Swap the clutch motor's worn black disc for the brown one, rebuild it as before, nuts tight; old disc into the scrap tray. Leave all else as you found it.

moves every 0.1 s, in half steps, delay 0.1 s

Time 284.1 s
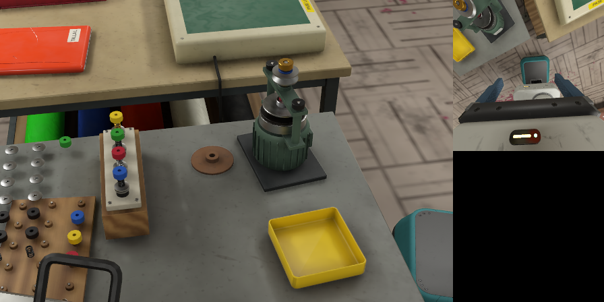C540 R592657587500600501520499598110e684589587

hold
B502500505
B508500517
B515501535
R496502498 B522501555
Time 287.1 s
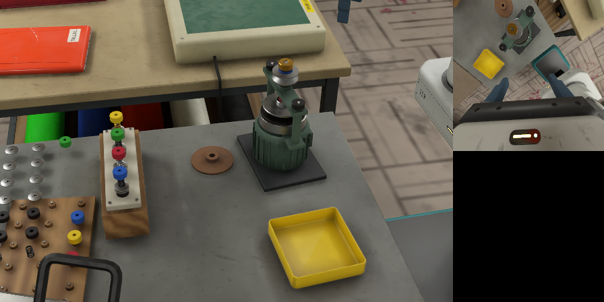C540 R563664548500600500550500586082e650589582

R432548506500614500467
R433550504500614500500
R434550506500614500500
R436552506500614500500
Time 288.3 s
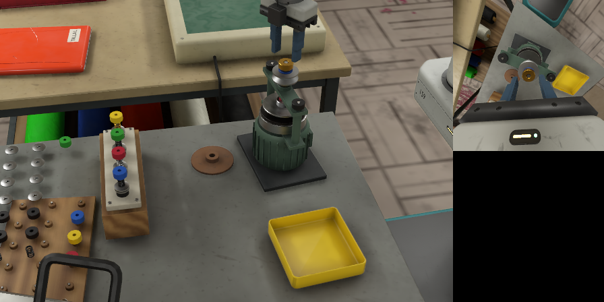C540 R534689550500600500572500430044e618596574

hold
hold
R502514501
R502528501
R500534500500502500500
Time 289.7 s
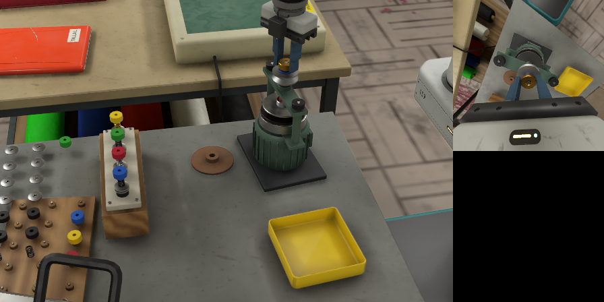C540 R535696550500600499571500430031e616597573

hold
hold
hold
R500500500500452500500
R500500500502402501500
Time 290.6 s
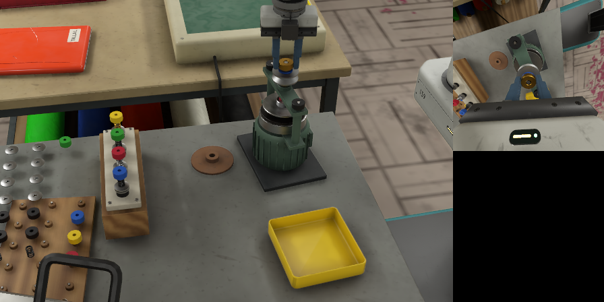C540 R535696550500600500599500511031e616597573

R500500500499380502500
R500500500499382502500
R500500500499382502500
R500500500499380502500
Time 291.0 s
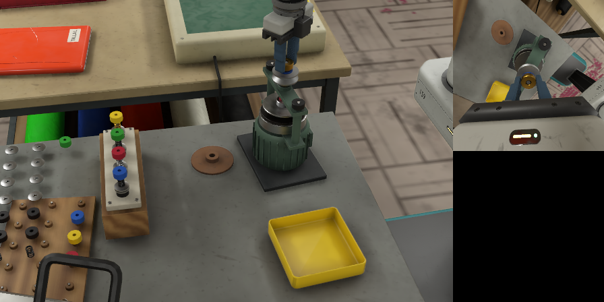C540 R535696550500600500556500583031e616597573

R500500500499380502500
R500500500499382502500
R500500500499382502500
R500500500500380500500
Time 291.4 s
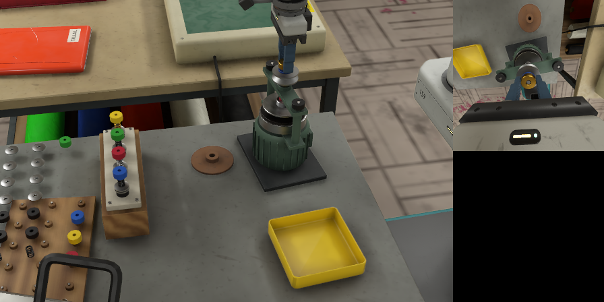C540 R535696550500600500472500596031e616597573

R500500500500380500500
R500500500499382502500
R500500500500382500500
R500500500500380500500
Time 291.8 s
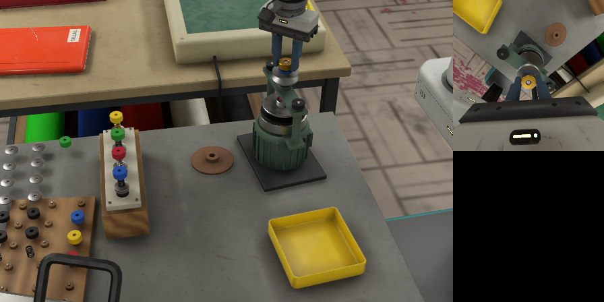C540 R535696550500600500409500541031e616597573

R500500500499380502500
R500500500500382500500
R500500500500382500500
R500500500499380502500
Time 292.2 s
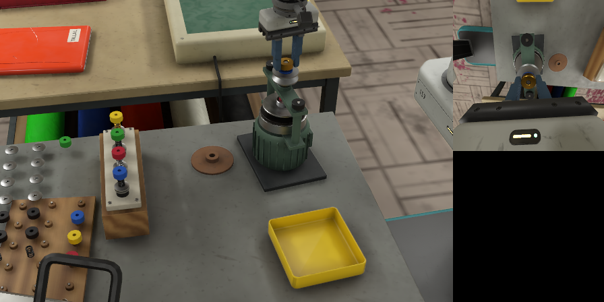C540 R535696550500600500410500456031e616597573

R500500500499380502500
R500500500499388502510
R500500500499430502507
R500500500500474500500
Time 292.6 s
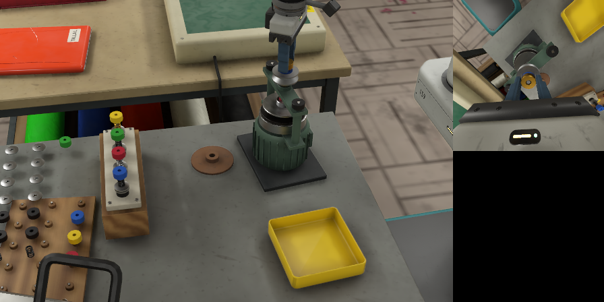C540 R535696550500600500471500404031e616597573

hold
R500500500499508502500
R500500500499548502500
R500498500500592500500
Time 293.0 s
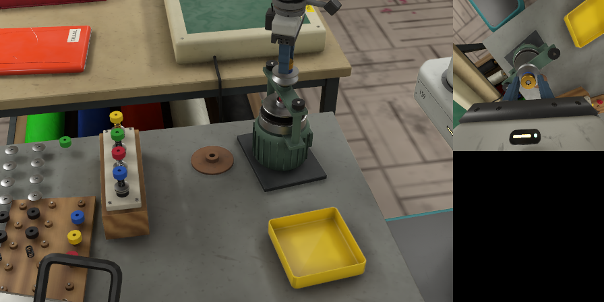C540 R535696550500600500469500405038e616597573

R500500500498614499500
R500500500500618500500
R500498500500620500500
R500500500500620500500
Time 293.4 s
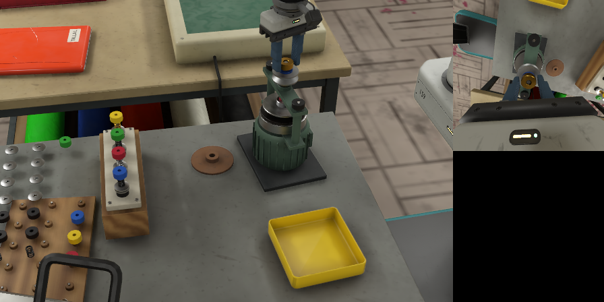C540 R535696550499600500409500458038e616597573

R500500500498620499500
R500500500499618497500
R500500500501618498500
R500500500501618498500
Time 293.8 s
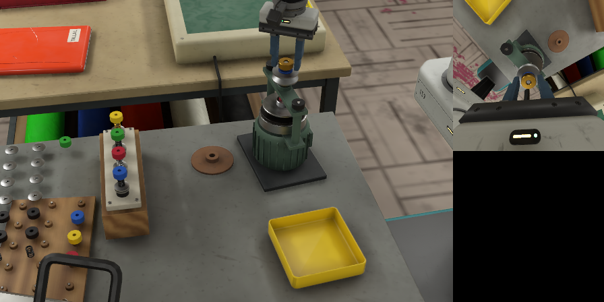C540 R535696550500600500409500542038e616597573

R502498501500620500500
R502498501500620500500
R500500500500618500500
R498500499500618500500
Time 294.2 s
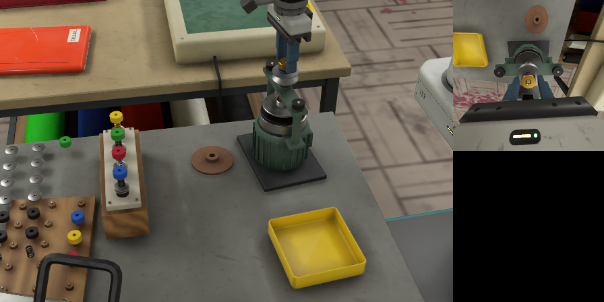C540 R535696550500600500474500597038e616597573

R500500500500620500500
R502500501498620499500
R500500500498618499500
R500500500500618500500
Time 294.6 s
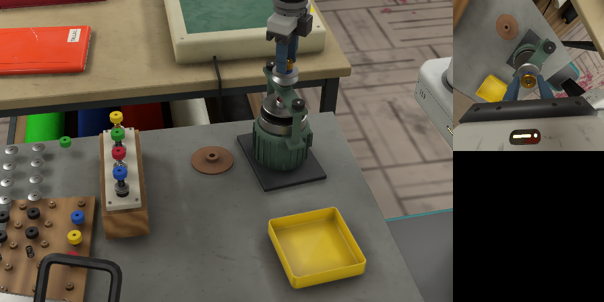C540 R535696550500600500558500582038e616597573

R500500500501618498500
R500498500500620500500
R500500500500620500500
R500500500500618500500
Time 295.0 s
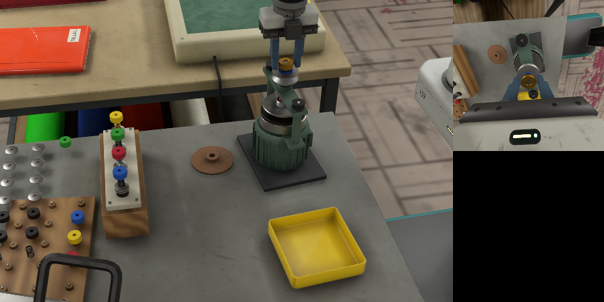C540 R535696550500600500600500508038e616597573

R500500500500618500500
R500500500500612500462
R502498501500570500500
R500498500500526500500
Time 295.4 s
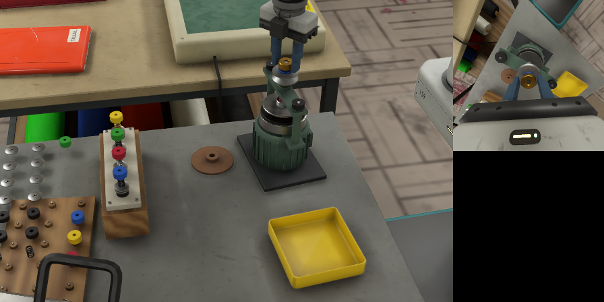C540 R535696550500600500575500433036e616597573

R500500500
R500500500500492500500
R500500500500452500500
R500500500500408500500
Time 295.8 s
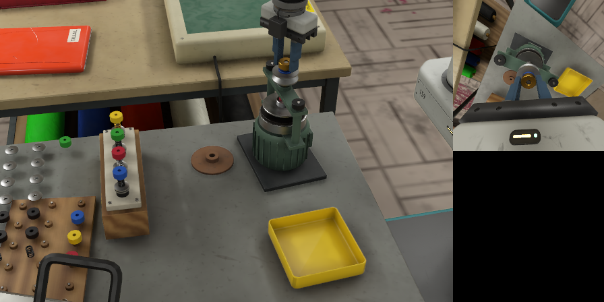C540 R535696550500600500576500434031e616597573

R500498500500386500500
R500498500500382500500
R500498500500380500500
R500500500500380500500
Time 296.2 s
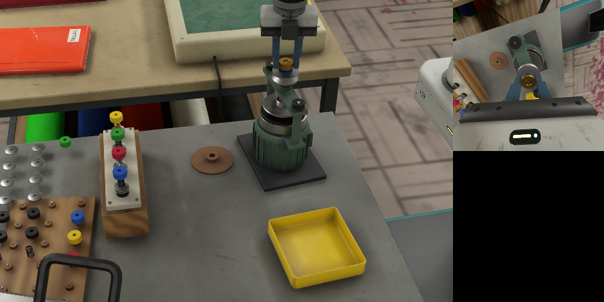C540 R535696550500600500599500511031e616597573

R500500500499380502500
R500500500499382502500
R500498500500382500500
R500498500499380502500
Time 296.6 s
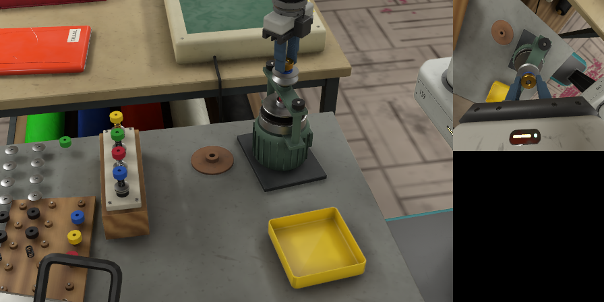C540 R535696550500600500556500583031e616597573

R500500500499380502500
R500500500500382500500
R500500500500382500500
R500500500499380502500
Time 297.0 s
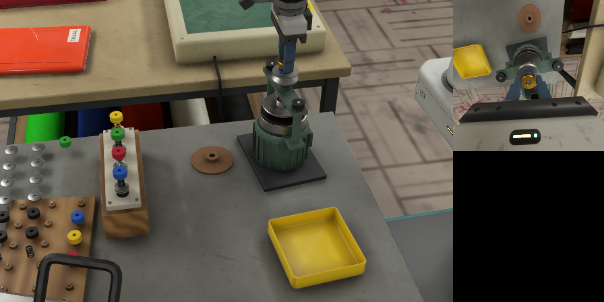C540 R535696550500600500472500596031e616597573

R500500500500380500500
R500500500500382500500
R500500500500382500500
R500500500500380500500
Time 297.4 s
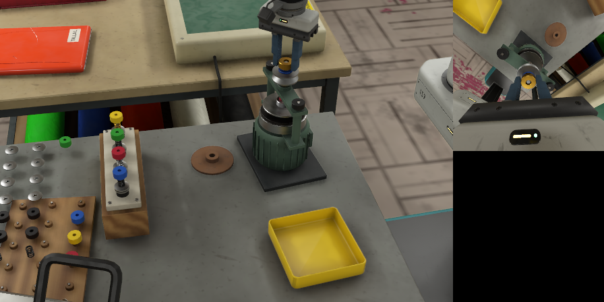C540 R535696550500600500409500541031e616597573

R500500500500380500500
R500500500499380502500
R500500500499382502500
R500500500500382500500
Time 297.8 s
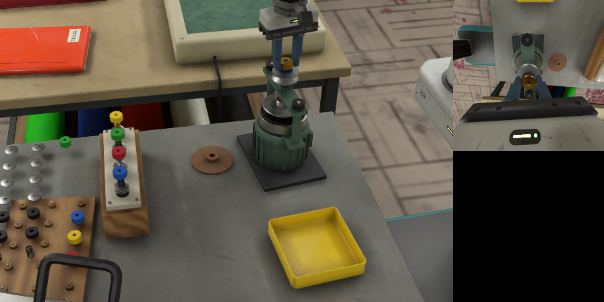C540 R535696550500600500410500456031e616597573

R500500500500380500500
R500500500499388502500
R500500500499430502500
R500500500500474500500
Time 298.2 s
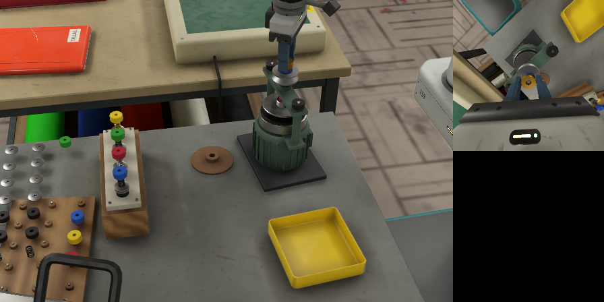C540 R535696550500600500470500404031e616597573

hold
hold
R500500500500500500510
R500500500499500502507
hold
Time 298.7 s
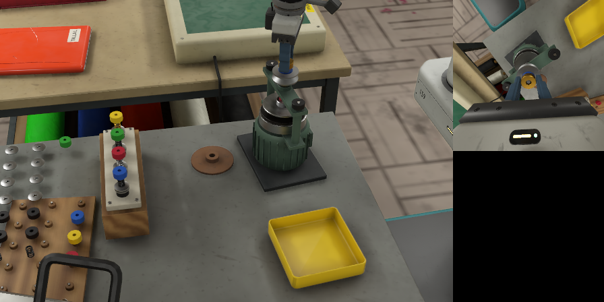C540 R535696550500600500475500403031e616597573

R500500500500500500500
R500500500500508500500
R500500500500548500500
R500498500500592500500
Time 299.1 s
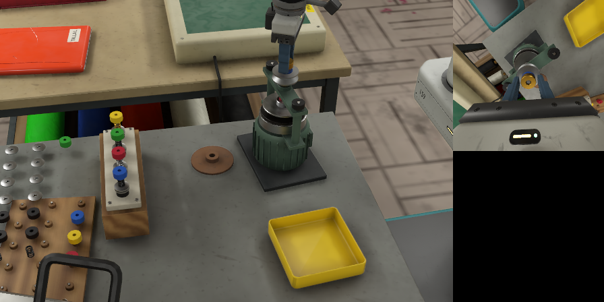C540 R535696550500600500469500405038e616597573

R500498500498614499500
R500500500498618499500
R500500500501620498500
R500500500501620498500
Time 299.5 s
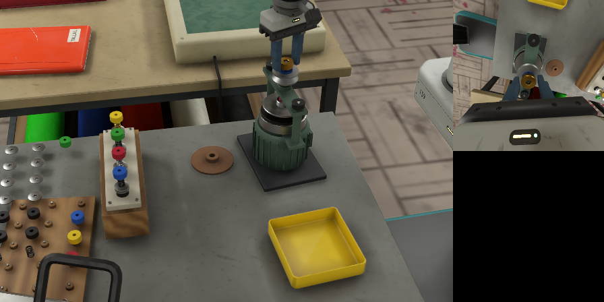C540 R535696550500600499409499458038e616597573

R500500500500618500500
R502500501500618500500
R502498501500618500500
R500500500501620498500
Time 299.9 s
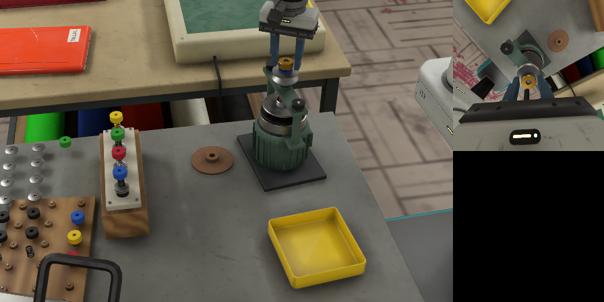C540 R535696550500600500409500542038e616597573

R500500500500620500500
R500500500500618500500
R500498500498618499500
R500500500498620499500
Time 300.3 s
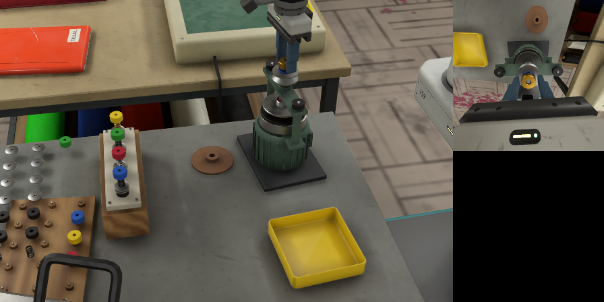C540 R535696550500600500474500597038e616597573

R500500500500620500500
R500500500500618500500
R500498500500618500500
R500500500498618499500
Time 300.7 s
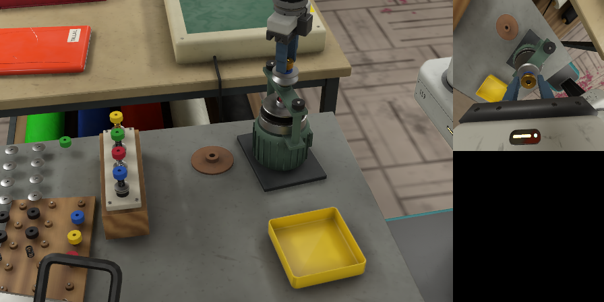C540 R535696550499600500557500582038e616597573

R500500500498620499500
R500500500501620498500
R500500500501618498500
R500500500500618500500
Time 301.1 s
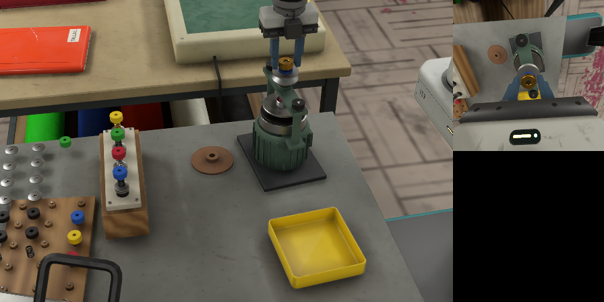C540 R535696550500600500600500508038e616597573

R502498501500620500500
R502498501500612500462
R500500500500570500500
R500500500500526500500
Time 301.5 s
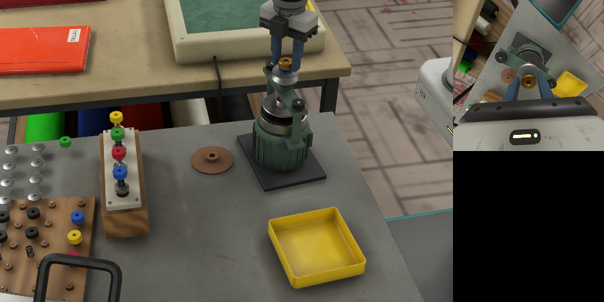C540 R535696550500600500575500433038e616597573

hold
hold
hold
hold
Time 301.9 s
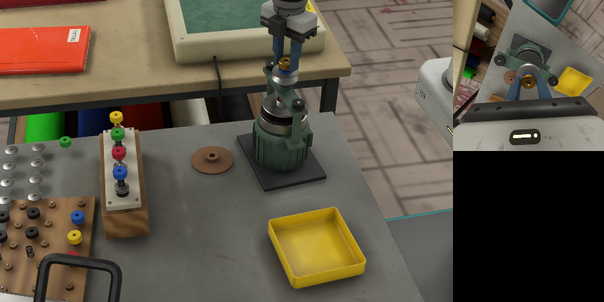C540 R535696550500600500571500430032e616597573

hold
R500500500500492500500
R500500500500452500500
R500500500500408500500
